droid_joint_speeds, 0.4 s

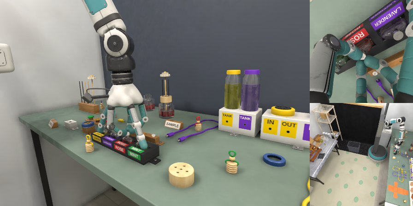R joints 51 44 114 2 23 -53, 355 -351 54, 0 0 -100, 100 0 0, 7, tips 0 -11 132, 95 -31 142, 8 10 132, -7 9 132, -100 -32 140. Torso joints 764. Base. Camera 50 -743 249, 72 66 -21, 66 -75 -5

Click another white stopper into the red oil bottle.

[0.00, 0.07, -0.04, 0.00, -0.03, -0.01, 1.00, 0.000, 0.002, -0.004, -0.007, 0.003, 0.002, 0.000, -0.003, -0.003, -0.001, -0.006, -0.007, 0.003, 0.001, 0.003, -0.002, 0.000, 0.000, 0.000]
